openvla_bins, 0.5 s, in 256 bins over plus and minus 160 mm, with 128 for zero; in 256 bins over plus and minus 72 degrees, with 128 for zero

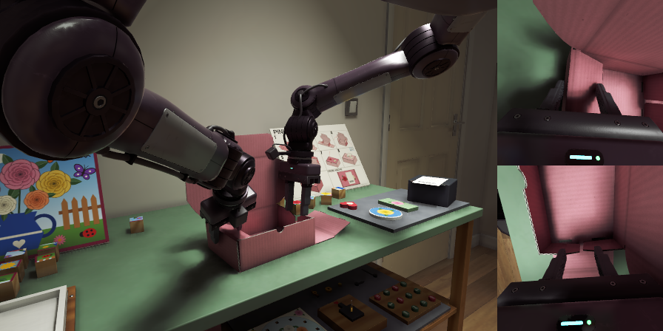R 126 113 770, -5 100 9, -55 -10 83, 47. L -51 150 670, -10 71 70, 79 -36 49, 54. Base. Camera 323, -3 -98 -17

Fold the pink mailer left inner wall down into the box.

128 128 128 128 128 128 111 126 144 129 116 125 147 97 128 128 128
